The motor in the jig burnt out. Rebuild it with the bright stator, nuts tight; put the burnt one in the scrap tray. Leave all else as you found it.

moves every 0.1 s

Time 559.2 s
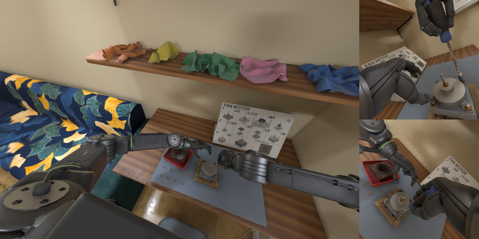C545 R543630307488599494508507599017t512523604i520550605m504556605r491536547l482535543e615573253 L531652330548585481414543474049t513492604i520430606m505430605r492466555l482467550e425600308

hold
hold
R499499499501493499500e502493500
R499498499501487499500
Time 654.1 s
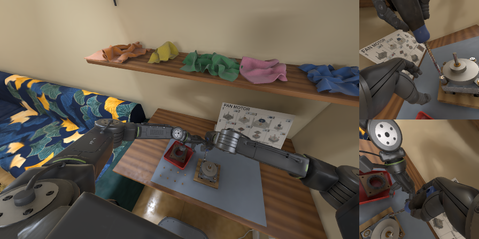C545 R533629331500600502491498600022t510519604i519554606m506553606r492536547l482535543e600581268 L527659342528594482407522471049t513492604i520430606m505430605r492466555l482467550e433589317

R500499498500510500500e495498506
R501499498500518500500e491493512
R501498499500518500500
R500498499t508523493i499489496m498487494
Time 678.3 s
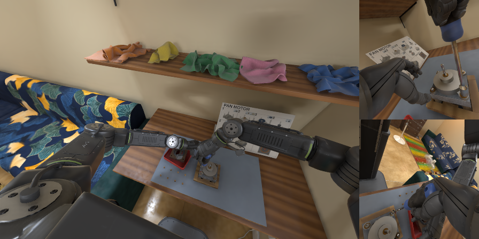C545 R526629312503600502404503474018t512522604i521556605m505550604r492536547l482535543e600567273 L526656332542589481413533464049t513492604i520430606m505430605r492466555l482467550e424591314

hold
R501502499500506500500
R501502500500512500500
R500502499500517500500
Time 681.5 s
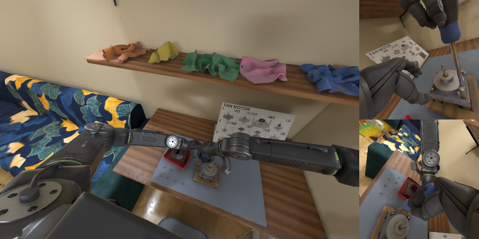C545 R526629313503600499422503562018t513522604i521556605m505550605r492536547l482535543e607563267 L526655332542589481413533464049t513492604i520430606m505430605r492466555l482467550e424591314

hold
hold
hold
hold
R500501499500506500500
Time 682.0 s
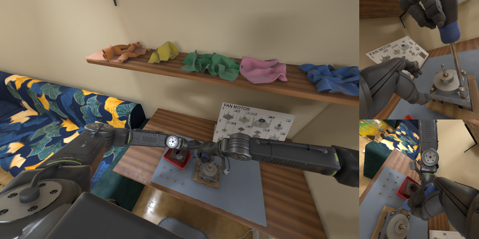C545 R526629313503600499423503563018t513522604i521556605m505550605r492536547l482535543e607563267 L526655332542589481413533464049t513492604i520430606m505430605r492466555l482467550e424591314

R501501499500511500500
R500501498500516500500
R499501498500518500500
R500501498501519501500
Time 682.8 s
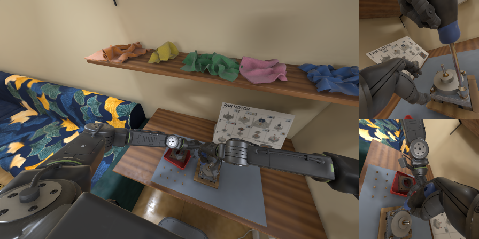C545 R526629313503600499445503584018t513522604i521556605m505550605r492536547l482535543e607569266 L526655332542589481413533464049t513492604i520430606m505430605r492466555l482467550e424591314

hold
hold
Ri496483494m500498499
R499501498500503500500
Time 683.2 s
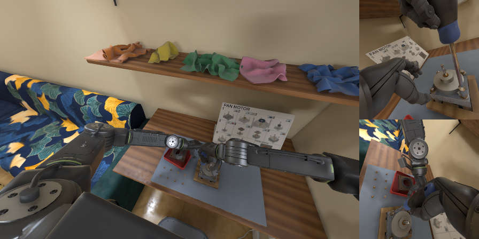C545 R526629313503600499446503584018t513522604i520556605m505550605r492536547l482535543e607569266 L526655332542589481413533464049t513492604i520430606m505430605r492466555l482467550e424591314

R499501499500508500500
R500501499500514500500
R501501499500517500500
R501501498500518500500e494508504
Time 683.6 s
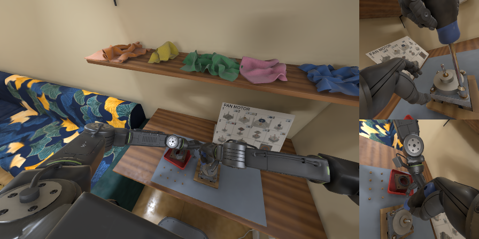C545 R526629313502600498459503591018t514522604i518556605m505550604r492536547l482535543e606571267 L526655332542589481413533464049t513492604i520430606m505430605r492466555l482467550e424591314

R501501498500519500500t501521493i499483494m500499500
R500501499501516500500
hold
R499501499500505500500
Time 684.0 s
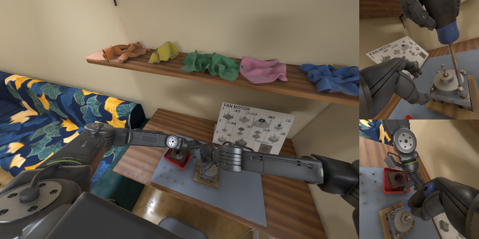C545 R526629313502600498473502596018t513522604i520556605m505550605r492536547l482535543e604573268 L526655332542589481413533464049t513492604i520430606m505430605r492466555l482467550e424591314

hold
hold
hold
R501501498500506500500
R501501498500512500500e495498506
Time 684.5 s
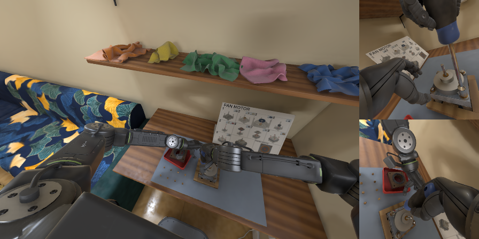C545 R526629313502600498475503597018t512522604i520556605m505550605r492536547l482535543e603574268 L526655332542589481413533464049t513492604i520430606m505430605r492466555l482467550e424591314

R501501499500516500500e492494510
R500501500501518500500e489489514
R500501500501519500500e488488515
R500501499501518500500e488487515
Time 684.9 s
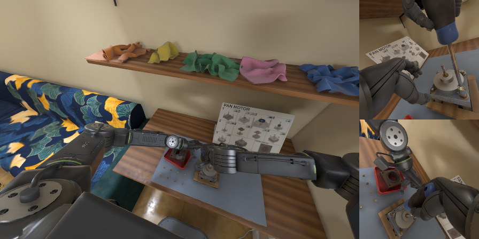C545 R527629313501600498494502600018t512522604i520556605m505550605r492536547l482535543e600571272 L526656332542589481413533464049t513492604i520430606m505430605r492466555l482467550e424591314

R500501498500513500500
hold
hold
R501501499
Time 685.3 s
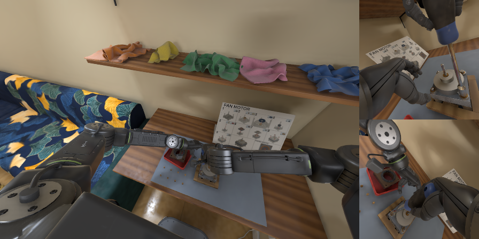C545 R527629313501600498505502600018t512522604i520556605m505550605r492536547l482535543e598569275 L526655332542589481413533464049t513492604i520430606m505430605r492466555l482467550e424591314

hold
hold
R500498499e499494502
R500494499e499488503
R500488499e498479505
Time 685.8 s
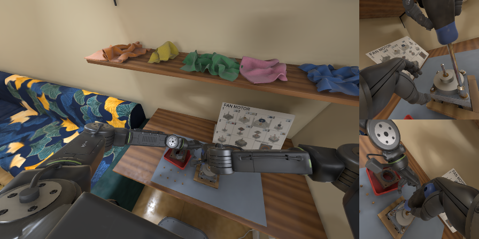C545 R527628313501600498505502600018t512522604i520556605m505550605r492536547l482535543e598567275 L526655332542589481413533464049t513492604i520430606m505430605r492466555l482467550e424591314

R500484499e498475505
R500487498e498479504
Rt505521493
hold
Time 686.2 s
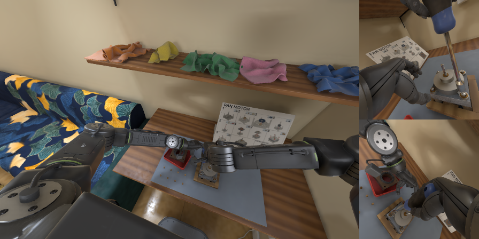C545 R527625313501600498505502600018t512522604i520556605m505550605r492536547l482535543e597561276 L526655332542589481413533464049t513492604i520430606m505430605r492466555l482467550e424591314

hold
hold
R505499501500500501500e504496497
R510500503500500502500e508492494
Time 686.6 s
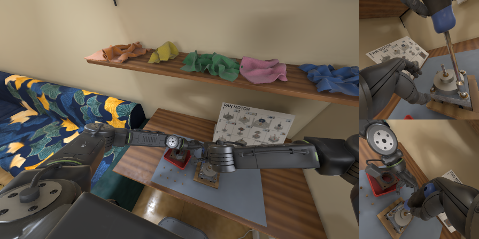C545 R527624313501600498505502600018t513522604i520556605m505550605r492536547l482535543e598560276 L526655332542589481413533464049t513492604i520430606m505430605r492466555l482467550e424591313

R516500504e510486492
R519500504e510487491
R516501503
R510503501
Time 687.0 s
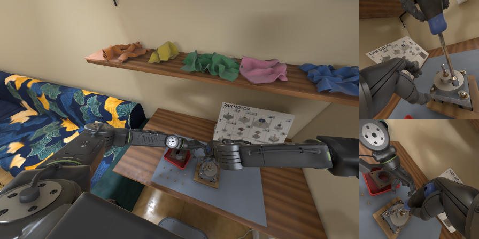C545 R532625315499600497505503600018t513522604i520556605m505550605r492536547l482535543e601556273 L526655332542589481413533464049t513492604i520430606m505430605r492466555l482467550e424591314

R505505500t502521493
R502505500
R500504499
hold
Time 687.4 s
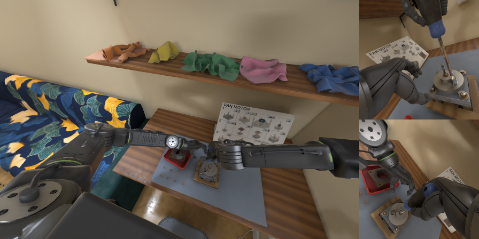C545 R533626315499600497505503600018t512522604i520556605m505550605r492536547l482535543e602557273 L526655332542589481413533464049t513492604i520430606m505430605r492466555l482467550e424591314

hold
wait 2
Rt502511498i499491498m500499500
Rt501500500i500499500m500499500
Rt500499500i500501500m500501500
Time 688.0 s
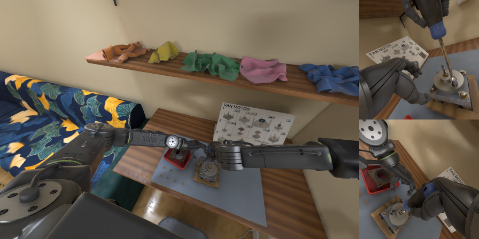C545 R533627315499600497505503600020t513521604i520557606m505550605r492536547l482535543e602557273 L526655332542589481413533464049t513492604i520430606m505430605r492466555l482467550e424591314

Rt500499500i500502500m500502500
Rt500499500i500502500m500503500
Rt500498500i500502500m500504500
Rt500493500i499508500m500512500r500500501l500498502
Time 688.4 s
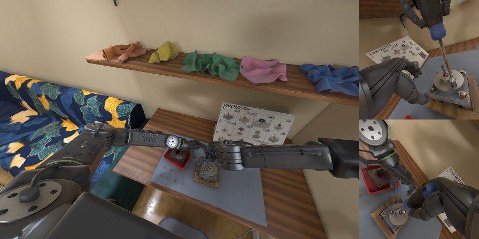C545 R533627315499600497505503600025t513519604i520559606m505554605r492536547l482535543e602557273 L526655332542589481413533464049t513492604i520430606m505430605r492466555l482467550e424591314

Ri499507500r500498505l500499502
Rt500496500i500504500m500509500r500499504l501498505
Rl501499503
Rr500500502l500500502
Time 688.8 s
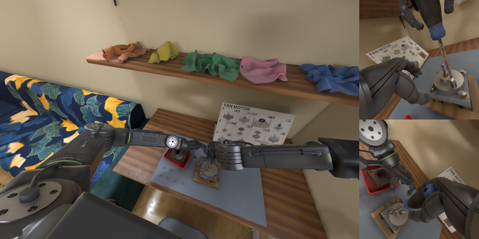C545 R533627315499600497505503600039t513514604i520565606m505565605r492534552l482533547e602557273 L526655332542589481413533464049t513492604i520430606m505430605r492466555l482467550e424591314

Rl500500501
Rr500500502l500499502
hold
R499498499501500500500r500500502l500500501
R498495499502500499500l500500501
R497496499503500499500
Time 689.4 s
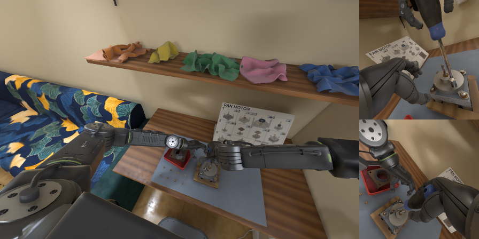C545 R533626315500600499505501600039t513514604i520565606m505565605r492534554l482532549e601557273 L526655332542589481413533464049t513492604i520430606m505430605r492466555l482467550e424591314

R497499499r500499501
R498503498
hold
hold
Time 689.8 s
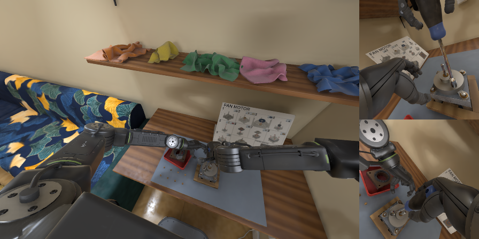C545 R532627315500600500505500600039t513514604i520565606m505565605r492533555l482532550e601558274 L526655332542589481413533464049t513492604i520430606m505430605r492466555l482467550e424591314

R500500499
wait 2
Rt500505500i500493499m500495500
hold
Rt500505500i500494500m500495500
Rt500504500i500496500m500495500
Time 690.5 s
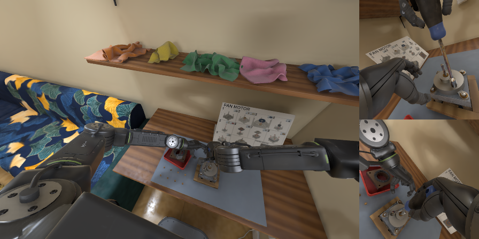C545 R532627315500600500505500600029t513518604i520558605m505560605r492533555l482532550e601558274 L526655332542589481413533464049t513492604i520430606m505430605r492466555l482467550e424591314

Rt500504500i500496500m500495500
Rt500504500i500495500m500495500
Rt500499500i499500500m500495500
Rt500503499i499499499m500499499
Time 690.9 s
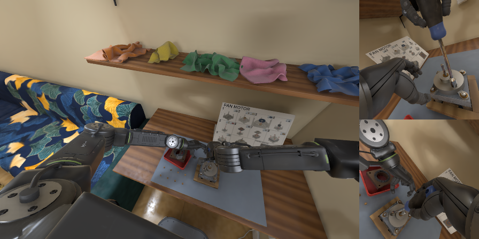C545 R532627315500600500505500600025t513519605i521556606m505556606r492533555l482532550e601558274 L526655332542589481413533464049t513492604i520430606m505430605r492466555l482467550e424591314

Rt501509498i499496499m500498499r500501499l501501499
Rt501515497i499494499m500496498r500500497l501501498
Rt501513497
Ri499493498m500494498r500500498l501500498
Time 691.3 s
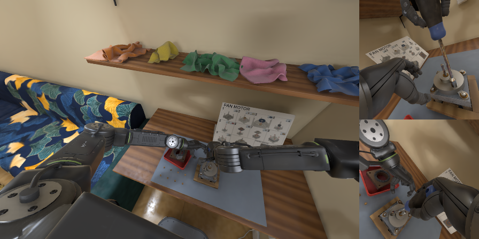C545 R532627315500600500505500600023t513521604i520557606m505556605r492534553l482533548e601558274 L526655332542589481413533464049t513492604i520430606m505430605r492466555l482467550e424591314

Rr500500498l500500498
Rr500500498
Rt501512497r500500498l500500498
Rt501513497r500500498
R500498499i499493498r500500498l500501498
R500495499r500500498e498491502
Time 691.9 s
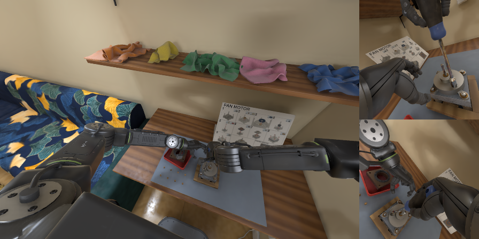C545 R532627315500600500505500600023t513521604i520556605m505555605r492534550l482534545e601558274 L526655332542589481413533464049t513492604i520430606m505430605r492466555l482467550e424591314

R499492498t501514497m500494498r500501498l500501498e497487503
R495492497e492485506
R490494495e489486509
R486498493499500499500e484485513
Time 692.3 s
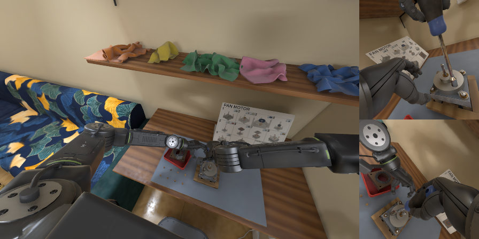C545 R531625315500600500505500600022t513521604i520556605m505555605r492534548l482534543e599554275 L526655332542589481413533464049t513492604i520430606m505430605r492466555l482467550e424591314

R485499492r499501499l500501499e481485514
R488500494e485489511
R493500496499500500500
hold
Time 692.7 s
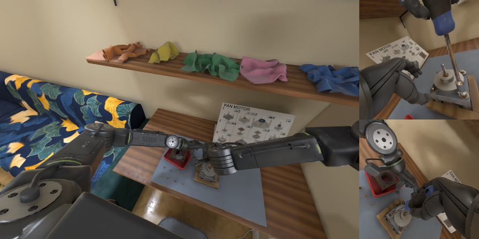C545 R527625313501600499505501600022t513521604i520556605m505555605r491535547l482535542e594550279 L526656332542589481413533464049t513492604i520430606m505430605r492466555l482467550e424591313

R500499498
hold
hold
Re503506498
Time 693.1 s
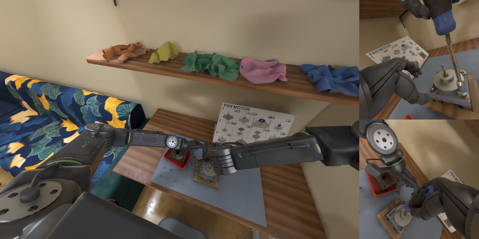C545 R527625313501600499505501600022t513521604i520556605m505555605r491535547l482535542e594550279 L526656332542589481413533464049t513492604i520430606m505430605r492466555l482467550e424591313

Re506518496
Re509529494
Re509532492
hold
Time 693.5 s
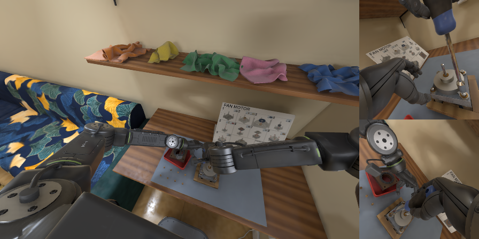C545 R527625313501600499505501600022t513521604i520556605m505555605r491535547l482535542e596555278 L526655332542589481413533464049t513492604i520430606m505430605r492466555l482467550e424591314

hold
hold
hold
Rt500513497r500501500
Re501507498
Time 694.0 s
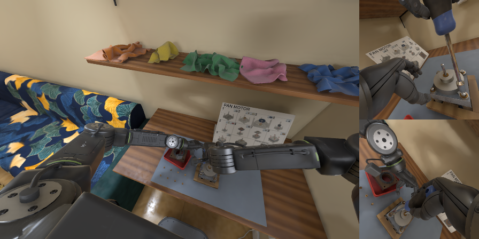C545 R527625313501600499505501600022t513521604i520556605m505555605r491535547l482535542e597559276 L526655332542589481413533464049t513492604i520430606m505430605r492466555l482467550e424591314

Re502514496
Re503521494
R500500499500493500500e507522490
R500502499500483500500
